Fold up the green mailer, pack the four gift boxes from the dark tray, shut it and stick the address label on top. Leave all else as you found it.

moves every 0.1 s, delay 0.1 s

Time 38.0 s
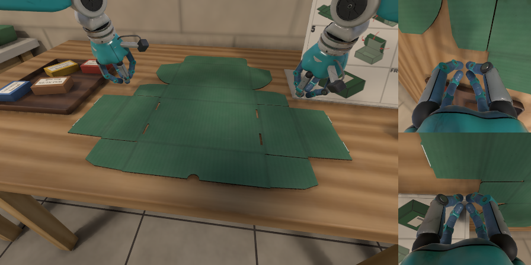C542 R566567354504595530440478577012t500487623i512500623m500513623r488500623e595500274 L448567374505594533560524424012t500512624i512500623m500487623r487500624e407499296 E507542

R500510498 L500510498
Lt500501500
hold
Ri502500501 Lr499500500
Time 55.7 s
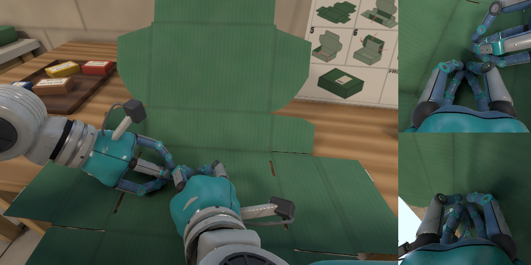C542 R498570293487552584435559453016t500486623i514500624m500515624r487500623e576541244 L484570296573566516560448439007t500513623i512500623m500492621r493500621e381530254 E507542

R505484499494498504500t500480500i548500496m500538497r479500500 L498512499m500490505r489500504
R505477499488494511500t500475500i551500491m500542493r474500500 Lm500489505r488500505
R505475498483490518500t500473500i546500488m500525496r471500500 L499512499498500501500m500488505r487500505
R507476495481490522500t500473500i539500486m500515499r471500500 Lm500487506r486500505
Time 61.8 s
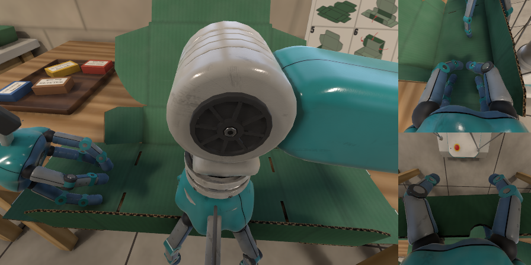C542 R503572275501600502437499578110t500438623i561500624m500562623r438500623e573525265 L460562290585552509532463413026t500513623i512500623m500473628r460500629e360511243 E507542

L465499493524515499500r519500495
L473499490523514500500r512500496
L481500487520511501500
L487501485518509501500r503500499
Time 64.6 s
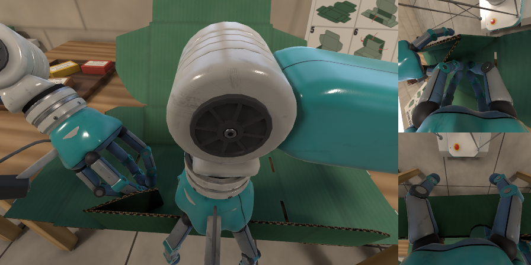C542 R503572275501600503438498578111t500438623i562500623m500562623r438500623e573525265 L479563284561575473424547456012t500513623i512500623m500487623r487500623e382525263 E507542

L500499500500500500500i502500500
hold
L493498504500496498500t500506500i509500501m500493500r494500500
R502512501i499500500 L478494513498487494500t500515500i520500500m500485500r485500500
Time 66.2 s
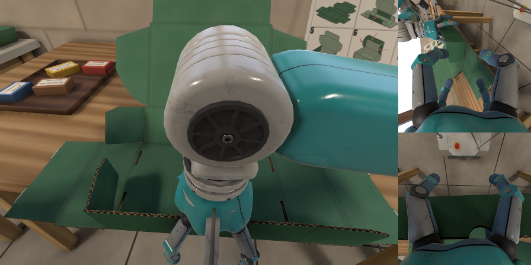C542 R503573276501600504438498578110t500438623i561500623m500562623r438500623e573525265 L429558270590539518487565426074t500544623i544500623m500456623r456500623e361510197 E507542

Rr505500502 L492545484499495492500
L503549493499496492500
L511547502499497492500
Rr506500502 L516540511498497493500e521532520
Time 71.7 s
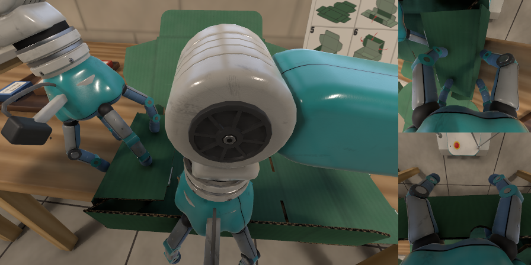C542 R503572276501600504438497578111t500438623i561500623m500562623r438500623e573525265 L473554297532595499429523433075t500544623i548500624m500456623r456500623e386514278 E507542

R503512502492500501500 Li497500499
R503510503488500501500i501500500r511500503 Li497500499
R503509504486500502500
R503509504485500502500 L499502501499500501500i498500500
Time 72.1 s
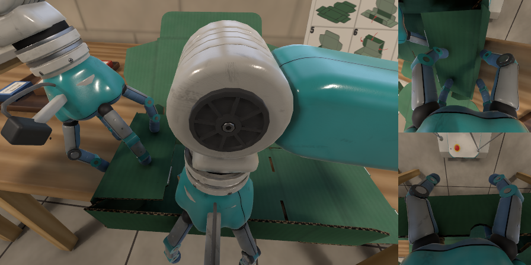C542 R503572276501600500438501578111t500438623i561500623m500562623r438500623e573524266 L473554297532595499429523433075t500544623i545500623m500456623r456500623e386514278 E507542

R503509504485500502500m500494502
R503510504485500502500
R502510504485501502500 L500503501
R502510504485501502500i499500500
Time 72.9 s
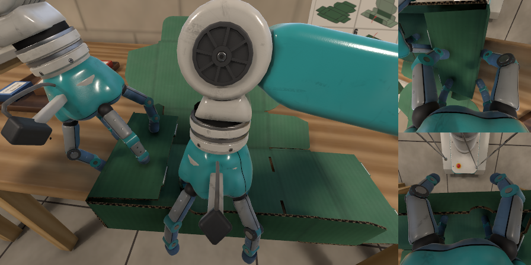C542 R503569277499598478437516576111t500438623i563500623m500562623r438500623e572523267 L473554297532595499429523433075t500545623i544500623m500456623r456500623e386514278 E507542

Ri497500501
hold
hold
Ri497500501 Li501500501
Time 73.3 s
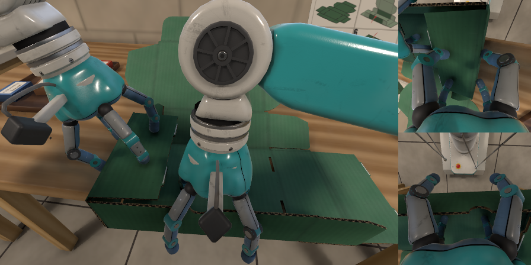C542 R503569277498597478437516576110t500438623i562500623m500562623r438500623e572523267 L473554297532595499429523433075t500545623i544500623m500456623r456500623e386514279 E507542

Lt500499499
hold
R504510501500500500500
R505505501508499499500 Lt500498500
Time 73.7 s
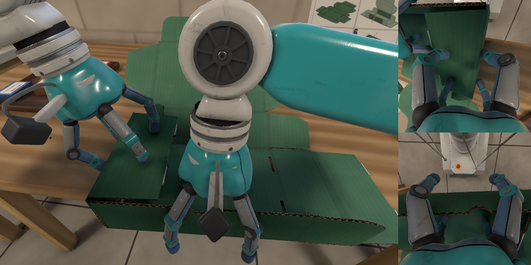C542 R503569277498597478437516576110t500438623i562500623m500562623r438500623e572523267 L473554297532595499429523433076t500545623i543500623m500456623r456500623e386514279 E507542

R506496501512498499500r509500502
R505486501514498499500m500501500r500500501
R505469501510499500500m500504499r493500499e509475517 Lm500501500
R506452501i501500500m500505499r491500498e511452532
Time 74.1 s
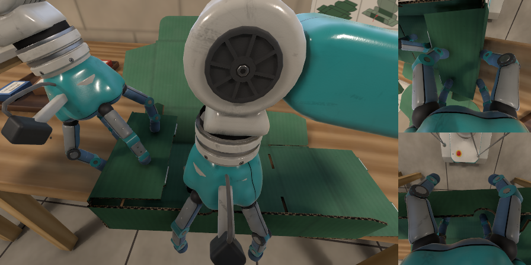C542 R505567277500600496436503577105t500438624i560500624m500556625r447500625e575522267 L473554296532595498429523433075t500544623i545500624m500455623r456500623e386514278 E507542

R511446508501501503500m500504499e518448529
R514448516502502508500i502500499e526462515 Lt500499501
R517458528503503516500 Li500500499
R520469539505505522500
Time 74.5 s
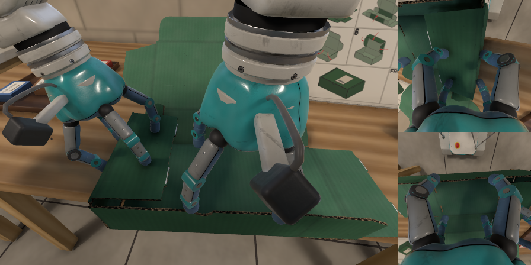C542 R509546281494600502437495577109t500438624i561500624m500561624r439500624e583503277 L473554296532595498429523433075t500544623i545500624m500455623r456500623e387514278 E507542

R522476544506506525500e547508475
R522478545507506525500e541514471
R522479545507506525500 Lt500500499
R522479545507505525500
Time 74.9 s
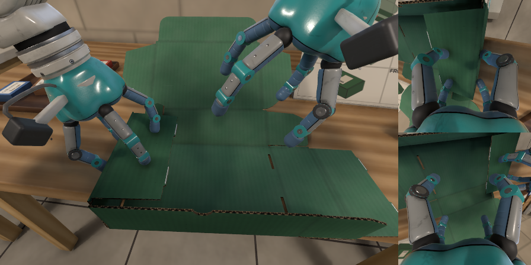C542 R517534300461591513450468580110t500438624i562500623m500561624r439500623e603504268 L473554296532595499429523433075t500544624i545500623m500455623r456500623e386514278 E507542

R522479545507505525500
R522479545507506526500
R522479545507506526500
R522480545507506525500
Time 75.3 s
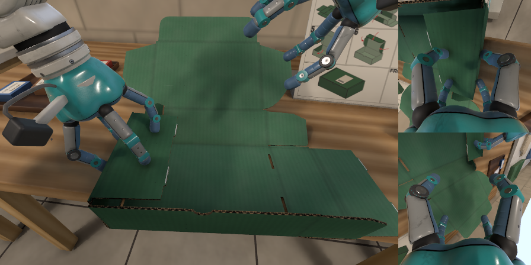C542 R526524320431568525474444579110t500438624i562500623m500561624r439500623e612509258 L473554296532595499429523433075t500544623i545500623m500455623r456500623e387514278 E507542

R521481545507507525500 Lt500500501
R520482544507507524500 Lm500501500
R517493545506505520500
R513508547504503515500
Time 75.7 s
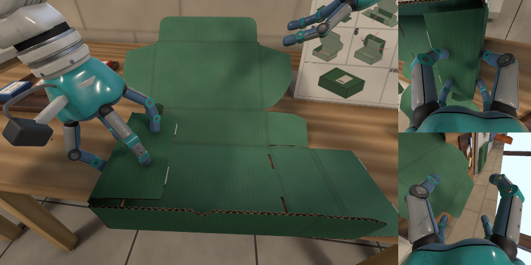C542 R536515340414535538505432573110t500438624i562500623m500561624r439500623e608516256 L473554296532595499429523433075t500544623i545500623m500455623r456500623e386514278 E507542

R507522544502502509500
R502532537 Li499500500m500502500
R490528527
R476517518
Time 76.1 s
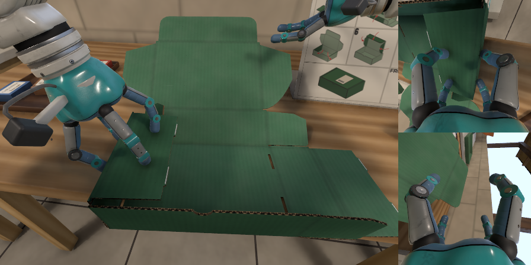C542 R539523359411520542518431571110t500438624i562500623m500561624r439500623e594517265 L473554296532595499429523433075t500544624i545500623m500455623r456500623e386514278 E507542

R467505508
R465494501500500498500 Lt500500499
R475479489499499496500 Li499500501m500502501
R486466478497497493500
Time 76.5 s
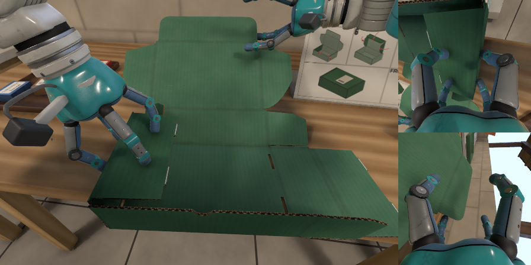C542 R527526364411520542517431570110t500438624i562500623m500561624r438500623e584515270 L473554296532595499429523433075t500544623i545500623m500456623r456500623e387514278 E507542

R493462470496495491500
R494462466496495491500e530484498
R494465463497495491500
R495468461497494491500
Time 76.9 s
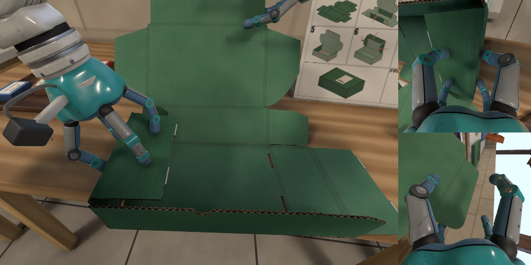C542 R522512353413533535505434575110t500438624i562500623m500561624r438500623e595511269 L473554296532595499429523433075t500544623i544500624m500456624r456500623e387514278 E507542

R495472459496494490500 Lm500501500
R494475457496494490500
R494480455497494490500
R494483454497494490500r501500500 Li499500499m500501499
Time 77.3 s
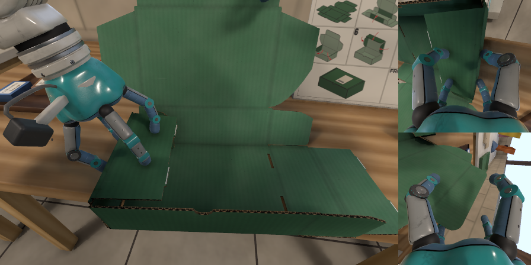C542 R520501335416548526489438578110t500438624i562500623m500561624r438500623e604503268 L473554296532595499429523433075t500544623i544500624m500456624r456500623e386514278 E507542

R494486455497494491500
R494490457498495491500
R495493461498495492500
R496496466498496493500
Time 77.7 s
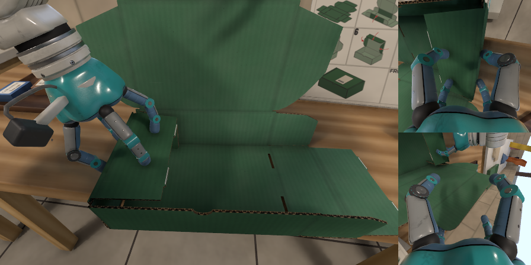C542 R517496315423561518474444579110t500438623i562500623m500561624r438500623e609497268 L473554296532595498429523433075t500544623i544500623m500456623r456500623e387514278 E507542

R497499469499496494500
R497499470499496494500
R497498479499498496500
hold
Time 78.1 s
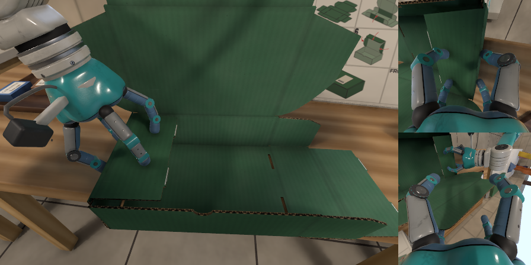C542 R516495301428568512464448578110t500438623i562500623m500561624r438500623e611494268 L473555296532595498429522433075t500544623i544500623m500455623r456500623e387514278 E507542

R500499498 Li500500501m500502501
Lt500500501
R499498500r501500501
R496491510500501499500
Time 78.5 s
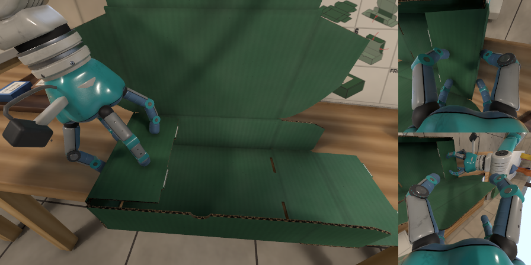C542 R516495299429570512463449578110t500438623i562500623m500561624r438500623e611493268 L473555296532595498429522433075t500544623i544500623m500456623r456500623e387514278 E507542

R493482521500503498500r502500501
R493471514499503498500r501500500 Lt500499500
R496464496499500497500
R497481477499497492500
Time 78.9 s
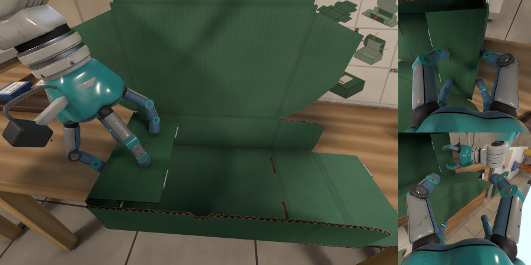C542 R514488305431571513465451579110t500438623i562500623m500561624r439500624e607487273 L473555296532595498429522433075t500545624i544500624m500456623r456500623e387514278 E507542

R496509466499496487500
R495526462498495484500 L500499499
R495530461498494484500 Lt500500499
R494535465498495483500
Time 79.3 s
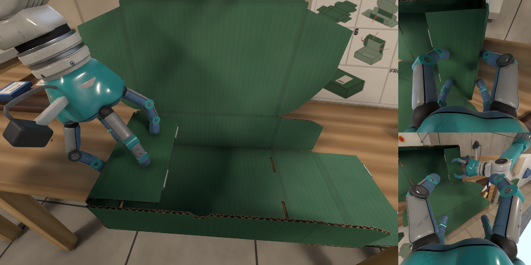C542 R512489292444582508452460578110t500438623i562500623m500561623r439500623e604480276 L473555296531595498429522433075t500544624i544500624m500456623r456500623e386514278 E507542

R493542472498496483500
R492550481498497484500
R492555489498499484500 Lm500502499
R492558494498500484500
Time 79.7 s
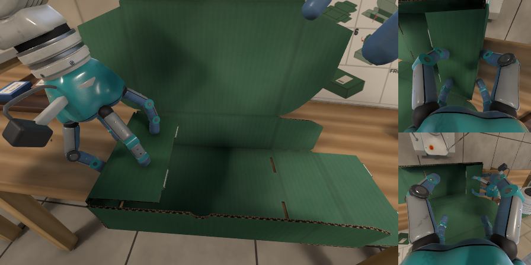C542 R510508280465594503439476576110t500438623i562500623m500561623r439500623e596482280 L473555296532595498429522433075t500544623i544500624m500456624r456500623e387514278 E507542

R492558495499500485500
R492557495500500486500
R493558495500500486500 Li500500499
R494553496499500489500
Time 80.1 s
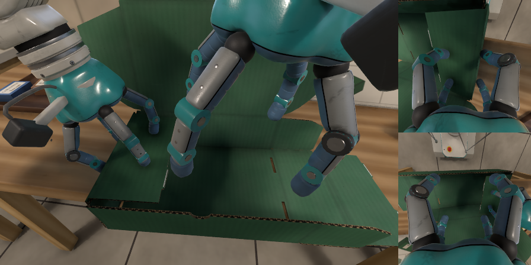C542 R507535278488599500436492576110t500438623i562500623m500561623r439500623e585490282 L473555296531595498429522433074t500545623i544500624m500457623r456500623e387514278 E507542

R496549497499500493500
R498544498500500497500 Lm500500501
R498542499501500499500
R499536500
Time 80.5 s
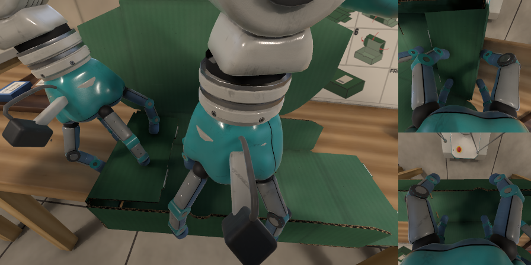C542 R505557277500600499435501576110t500438623i562500623m500561623r439500623e577500280 L473555296532595498429522433074t500544623i544500623m500457623r456500623e387514278 E507542

R499530499
R500523499
R500518500
R500511501
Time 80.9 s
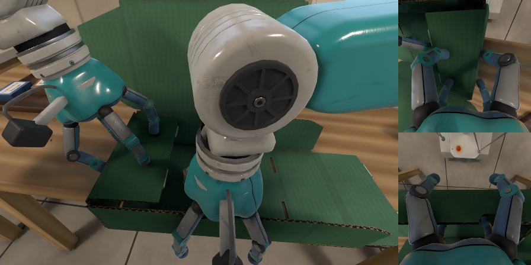C542 R505571277500600499435501576110t500438623i562500623m500561623r439500623e576507277 L473555296532595498429522433074t500544623i544500623m500456623r456500623e386514278 E507542

hold
hold
R501507501
Rt500501499m500501500 L500500501500500501500
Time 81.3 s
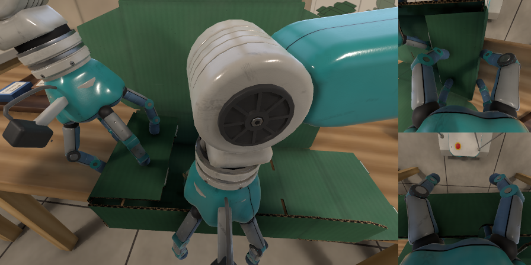C542 R505572277500600502436499577110t500438623i562500623m500561623r438500622e576508277 L473555296532595498429522433075t500544623i544500623m500456623r456500623e386514278 E507542

R501509501i500500501 L501501502500500505500
R501511501 L502503503500501511500
R501511501 L503504504500501514500
Ri499500500r502500502 L503504504500500514500m500499500
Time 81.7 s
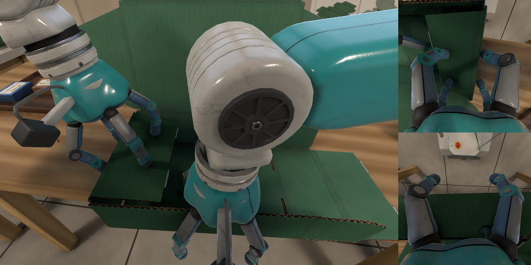C542 R505573277500600503436498577109t500439623i562500623m500561623r437500622e576508277 L473555297524597499427517434074t500544623i544500623m500456623r456500623e390514281 E507542

Rt500499501m500502501 L503505503500500514500
L502506502500500514500
L501505502500500510500t500500501
hold
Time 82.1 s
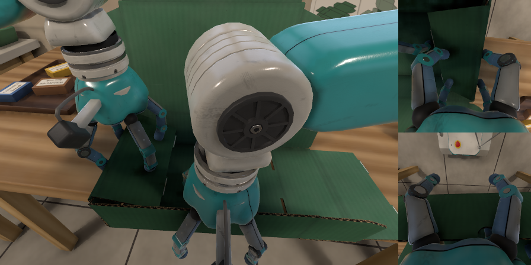C542 R505573277500600504436497577109t500438623i561500624m500561623r437500622e575508277 L474557298504600500425503434075t500545623i544500623m500456623r456500623e400513288 E507542

Rr503500503 Lm500499500
Lt500499500
Rm500503501 L500502501m500499500
R502512501 L499512501500500504500
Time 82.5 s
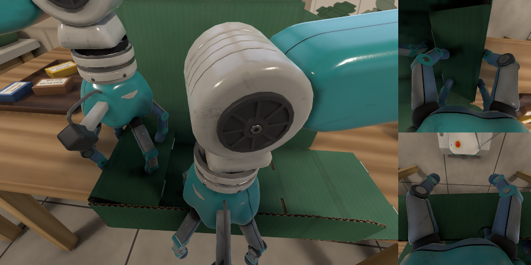C542 R505572277501600504436497577109t500438624i561500623m500561623r437500623e575508277 L474558298500600500425500434075t500545623i544500623m500456623r456500623e402512288 E507542

R502513501r503500502 L497525501500500509500
Rr504500501 L492528502500500512500i500500501m500499501
R503514501 L487523502500500511500i500500501
R504513501m500504500 L485514502500500507500m500501501
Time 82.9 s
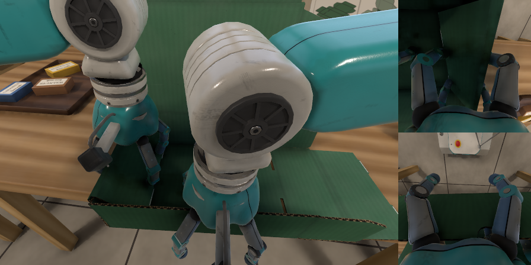C542 R505572277501600505436497577109t500438624i561500623m500561624r438500624e575508277 L472566298489599501425492434076t500544623i545500623m500454623r456500623e405515288 E507542

R504513501 L486505502
R504513501 L488498502m500502500
R505513501 L488495502i497500500m500503500e490490503
Re504503498 L486494502m500505499e489487505
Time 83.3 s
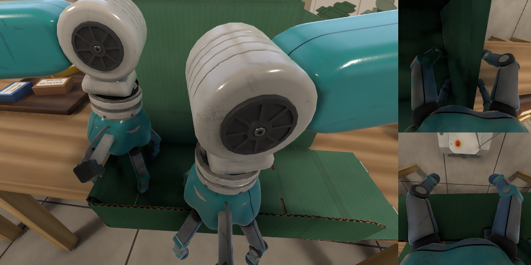C542 R505572277500600505435497576110t500438624i561500623m500562624r438500623e576508277 L467569298484599501425489435079t500544623i547500623m500452624r456500623e403515288 E507542

Rm500503499 L485495502500499501500i494500500m500507499e488488503
L486499503i492500500m500509499e489492500
L489502503m500510499
L493502502i491500499m500510499
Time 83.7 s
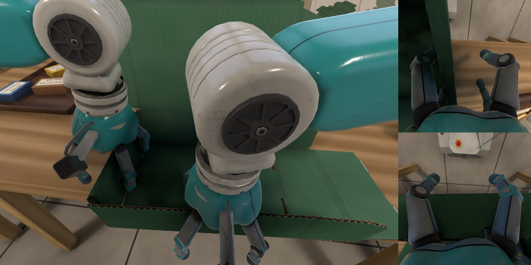C542 R505572277501600505435497576111t500438624i561500623m500562623r438500623e576507278 L463568298483599501426488434079t500544623i548500624m500451623r456500623e399510289 E507542

Lm500511500
Li490500499m500512500
Rr503500503 Li489500499m500513500
Li488500499m500514499
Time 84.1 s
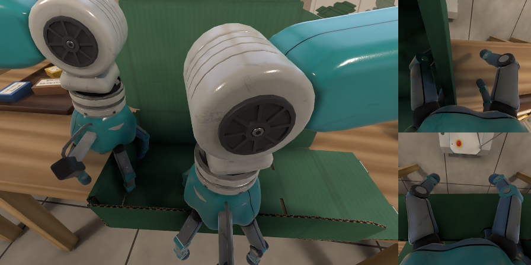C542 R505573277501600505434497575111t500438624i561500623m500563623r439500623e575507278 L462569298484599501425489434079t500544623i548500623m500451623r456500623e399510288 E507542

Rm500502501 L501499502i487500499
Rt500501500 L510495502500499501500m500515499
Rm500501501 L510479502500499496500i488500499m500514499
Rr502500502 L506461501499500490500
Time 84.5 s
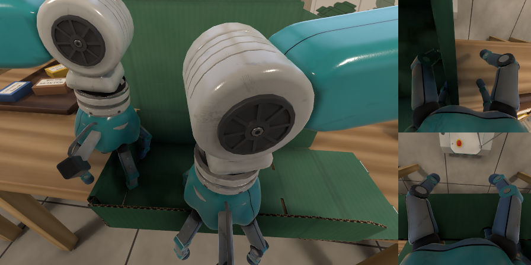C542 R505572277502600505435497576111t500438624i561500623m500562623r439500623e575507278 L464568298483599501426488434072t500544623i541500623m500458623r456500623e401510289 E507542

L498457501499500488500i503500501m500498501
L493463501500500490500i507500501m500492501
L490482502500500494500i508500501m500491501
L490502502
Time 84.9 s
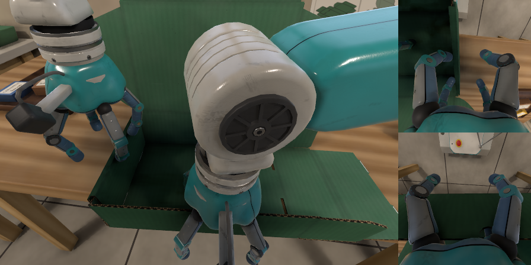C542 R505572277501600505435497576110t500439623i561500623m500562623r439500624e575507278 L464552298498600501425499434069t500544623i539500623m500462623r456500623e393504289 E507542

Rm500501500r502500501 L493513502
L497516501
L497516501m500498501
L497515501
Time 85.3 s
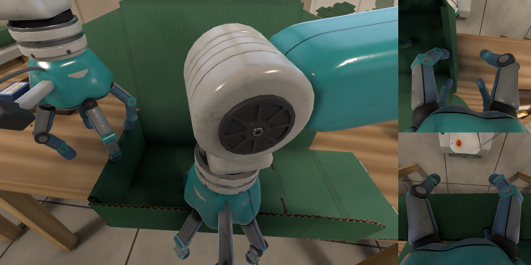C542 R505573278501600505435497576110t500439623i561500623m500562623r439500623e575507278 L462553299502600502425503434073t500544623i544500622m500457622r456500623e389504287 E507542

Lm500498502
Rt500499500 Li500500502
Lm500497503
hold
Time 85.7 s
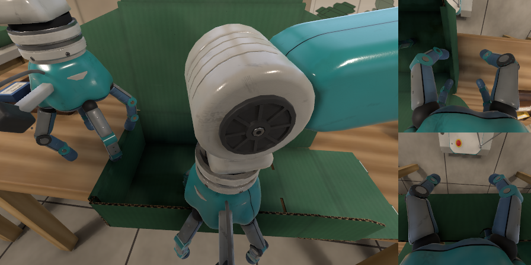C542 R505573278501600505435497576110t500439624i561500623m500562623r438500623e575507278 L462553299504600502425504434074t500544623i544500622m500457621r456500623e389505287 E507542

Rm500500501 L497512501m500497504
L499502500
L501493499i501500502m500496503
L510499500498500506500m500497502
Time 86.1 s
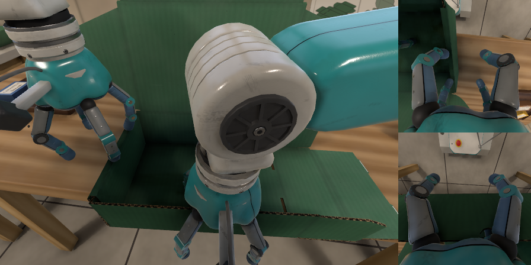C542 R505572277501600505435497576111t500438624i561500623m500562623r438500623e576507278 L462552298502600501425502434075t500544623i545500624m500456624r456500623e389504287 E507542

L517511500499500508500m500499500
Rr502500502 L512526501500500511500i499500499m500502499
Rm500499500 L503535501501500513500m500502498
L496535501501500509500
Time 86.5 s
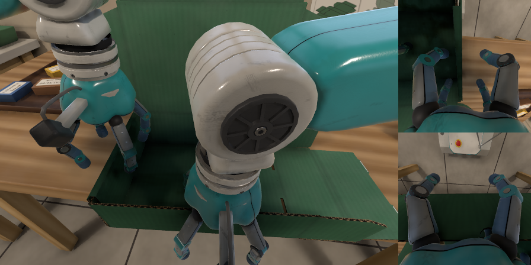C542 R505572277501600505435497576111t500438624i561500623m500562623r438500623e576507278 L466559298489599501425492434076t500544623i544500624m500455624r456500623e398507290 E507542

L493529501500500504500m500501499
R504511501r501500502 L493523501
R504509501 L496518501
R503509500494502502500 L497511503500501500500
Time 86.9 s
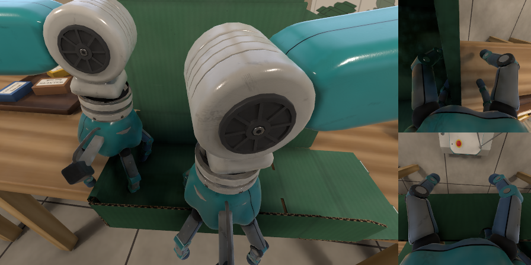C542 R505572277501600504435498576111t500438624i561500623m500562623r438500623e575507278 L464570298483599501426488434075t500544623i544500622m500456622r456500623e401512289 E507542

R502509499494504502500 L497510504500503501500m500500501
R501509497495505502500m500499501 L498510505500503502500
R501509496495506501500 L498510506500503503500m500499502
R501509496495505501500r504500502 L498509506500503503500i498500502
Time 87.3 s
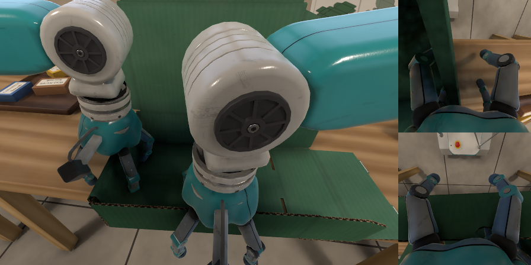C542 R504572277501600504438497579110t500438624i561500623m500561623r435500623e575507278 L464571299486599502422490438072t500544623i546500622m500458622r456500623e400511288 E507542

R500509496495505501500r506500502 L498509506501503503500i497500503m500496502
Rr508500502 Li496500503
Rr510500502 Li495500503m500493502
Rr511500502 Li494500503m500492502
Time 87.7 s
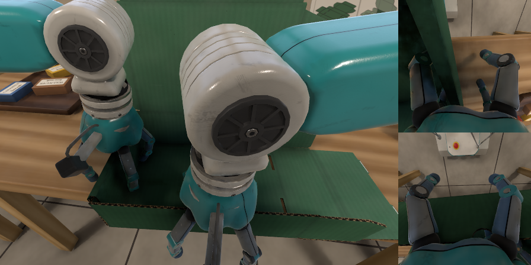C542 R504573277500600504442497581110t500438623i561500623m500562623r432500623e575508277 L464570300486599502419489442070t500544623i547500622m500461622r456500623e400510289 E507542

Rr512500502 Lm500490502
R502507498r514500502 Li493500503
R502498496494501500500r515500502 Lm500488502
R501489494492501501500r516500502 Li492500502m500487501
R498486491488500502500
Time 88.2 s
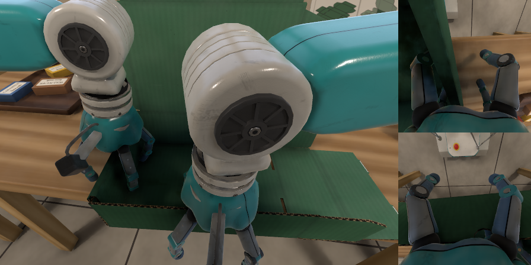C542 R504572276501600502442499581111t500438623i561500623m500563623r437500623e575508277 L464570300486599501419489442070t500544623i547500623m500461623r456500623e400510289 E507542

R497489486485499502500r498500500 Li491500502m500486501
R497493483486499502500m500500499r493500500 Li490500501m500485501
R498495484490499502500r492500499 Lm500484500
R498497487494499501500 L497511503i489500501
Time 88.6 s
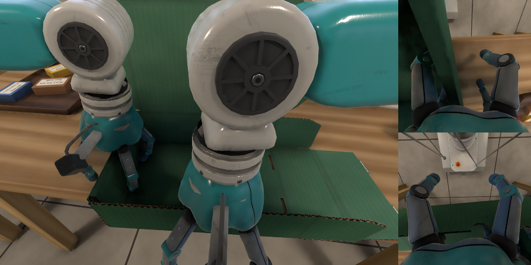C542 R503568269497599484441512580110t500438624i561500623m500561624r444500624e576509277 L464570300486599501419489442071t500544623i547500623m500460623r456500623e400510289 E507542

R498499489m500501500r497500499 Lm500483500
R498500489 Li488500501
R499499490 Lm500484500
R501495498502500499500 Li488500501
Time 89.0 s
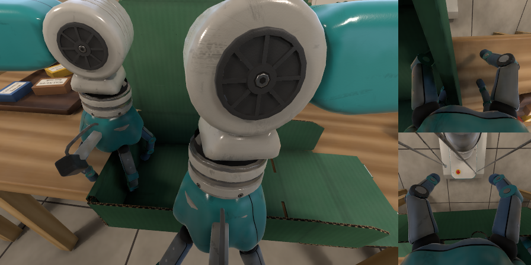C542 R502567264497598479440515579110t500438624i561500623m500562623r437500623e576510276 L464570300486599501419489442075t500544623i546500623m500456623r456500623e400510289 E507542

R502491506503501499500
R501493508r502500501 Li488500500m500488501
Rr501500500 Li487500500
Lm500489501
